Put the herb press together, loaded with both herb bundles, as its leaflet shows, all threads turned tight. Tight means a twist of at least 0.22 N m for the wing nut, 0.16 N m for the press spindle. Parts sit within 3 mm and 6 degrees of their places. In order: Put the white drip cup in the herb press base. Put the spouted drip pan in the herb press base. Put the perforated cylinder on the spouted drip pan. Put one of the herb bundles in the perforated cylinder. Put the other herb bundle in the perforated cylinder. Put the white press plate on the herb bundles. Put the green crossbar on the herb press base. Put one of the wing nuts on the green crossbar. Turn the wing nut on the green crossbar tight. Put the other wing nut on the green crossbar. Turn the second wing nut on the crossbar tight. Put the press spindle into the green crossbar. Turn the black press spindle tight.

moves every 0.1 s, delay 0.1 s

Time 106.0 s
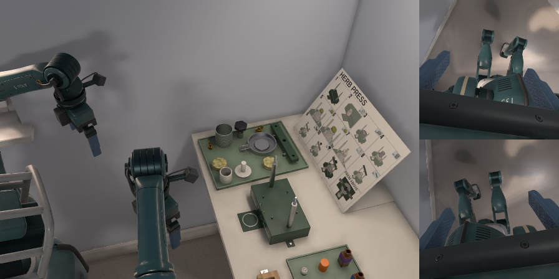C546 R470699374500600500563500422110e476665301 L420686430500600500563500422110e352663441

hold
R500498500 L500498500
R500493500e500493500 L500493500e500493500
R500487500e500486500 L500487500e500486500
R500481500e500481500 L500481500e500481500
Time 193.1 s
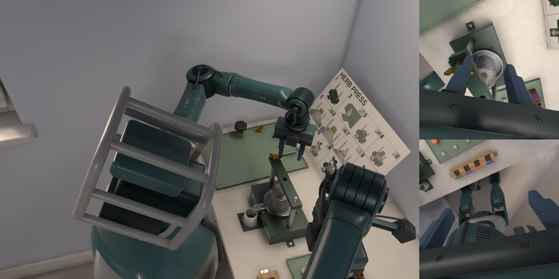C546 R547662331500600499506499400110e510628268 L560735455500600500593500464047e495688490

L487500482
L482501489
L482501500
L484501509
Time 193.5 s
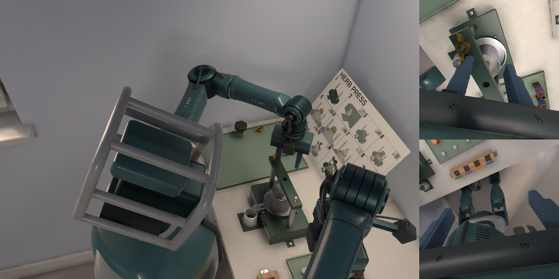C546 R547662330500600500506500400110e510628268 L554735449501600500593500464045e492689491

L490500516
L497500521
L507500523
L514500521
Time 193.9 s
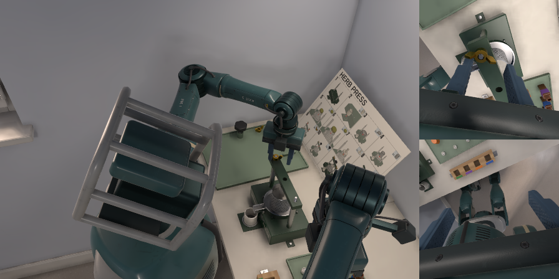C546 R547662330500600500506500400110e510628268 L551735454500600499593500464046e487689492

L518500512
L519500501
L516500491
L511500483
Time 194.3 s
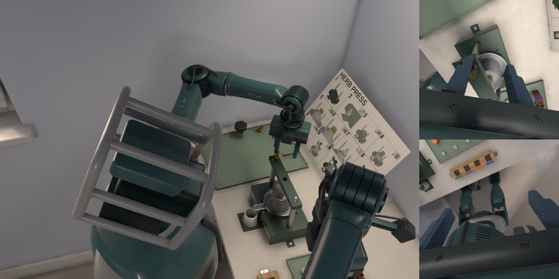C546 R547662331500600500506500400110e510628268 L557736460499600500593500464047e490689492

L503500479
L494500478
L487500482
L483501489
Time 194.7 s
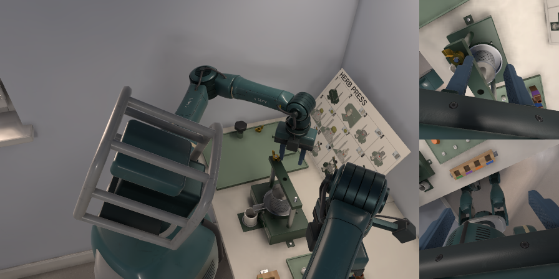C546 R547662331500600499506499400110e510628268 L559736452500600500593500464046e495689490

L482501499
L484500508
L489500516
L495500520
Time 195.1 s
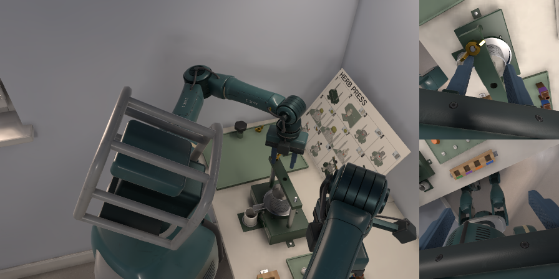C546 R547662330500600500506500400110e510628268 L552736451501600500593499464045e490689492

L500500516
hold
L501500502
hold
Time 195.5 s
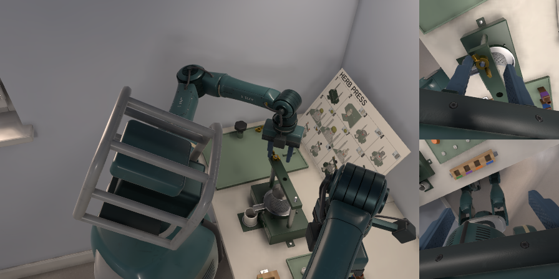C546 R547662331500600500506500400110e510628268 L551736456500600500593500464046e486690492

L502500502
L507500508
L514500513
L518501509
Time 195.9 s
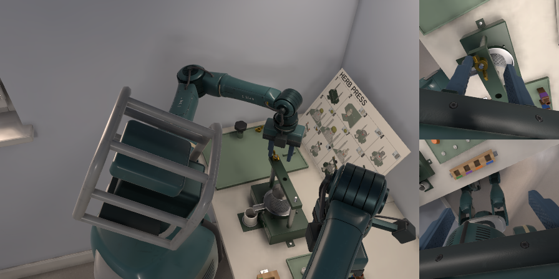C546 R547662330500600500506500400110e510628268 L552736458500600500593500465046e486690492

L519500500e515496496
L515500491
L511500483
L502501479
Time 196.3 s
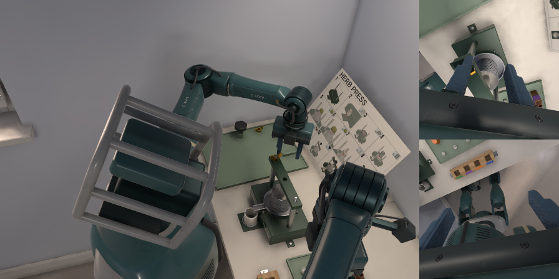C546 R547662331500600499506499400110e510627268 L559736459500600500593500464047e492689491

L494500478
L487500482
L483500489
L482501500
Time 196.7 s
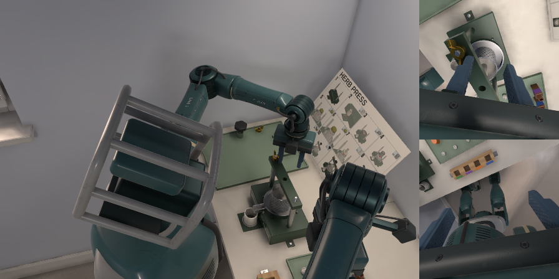C546 R547662330500600499506500400110e510627268 L557736450500600500593500464046e495689490

L484501509
L489501516
L497501521
L507500524
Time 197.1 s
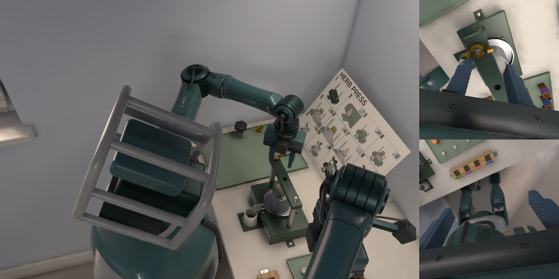C546 R547662330500600500506500400110e510627268 L551736453500600499593500464046e487689492

L514500521
L518500512
L520500501
L516500491
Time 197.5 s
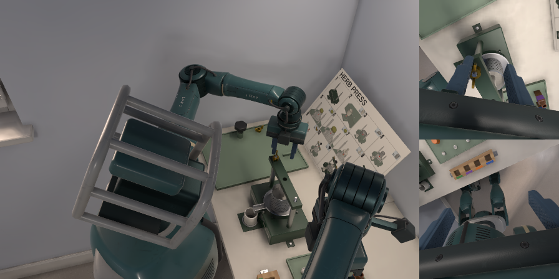C546 R547662331500600499506499400110e510627268 L555736460500600499593500464047e488689492

L511500484
L503500480
L494500478
L487500481
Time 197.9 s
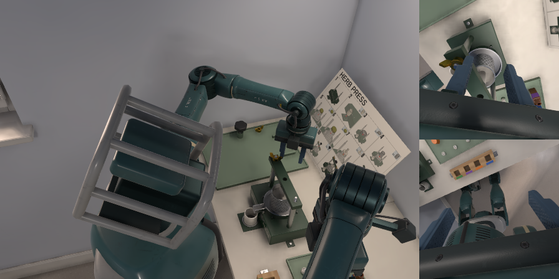C546 R547662331500600499506499400110e510627268 L560736455500600500593500464047e495689490

L483501488
L482501500
L484500509
L490500517
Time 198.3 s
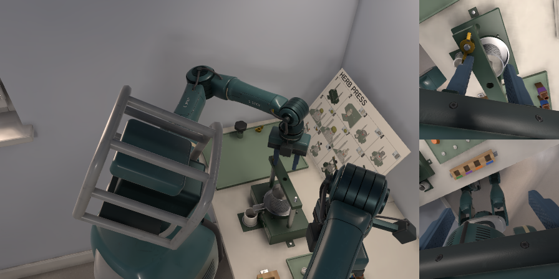C546 R547662330500600500506500400110e510627268 L554737449501600500593499464045e492689491

L495501520
L496502519
L494504511
L495504503
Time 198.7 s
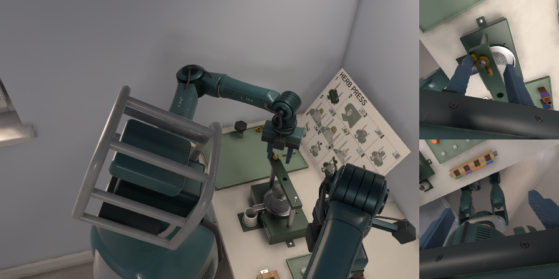C546 R547662330500600500506500400110e510627268 L550737456500600499593500465046e485690493

L498503500
L500502500
hold
L500500500500500500461
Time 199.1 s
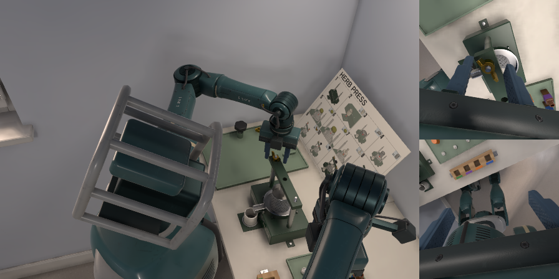C546 R547662330500600500506500400110e510627268 L549738457500600500593500464046e483690493

L500500500
hold
hold
hold
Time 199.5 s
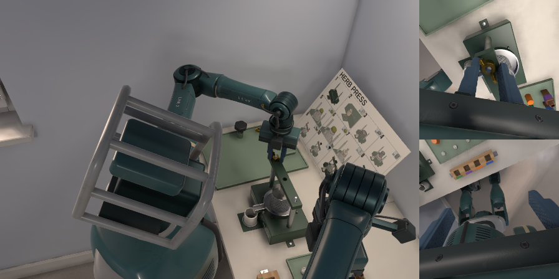C546 R547662330500600500506500400110e510627268 L549738457500600500593500464023e483690493

hold
hold
hold
L501500500500511500500
L501500500501522500500
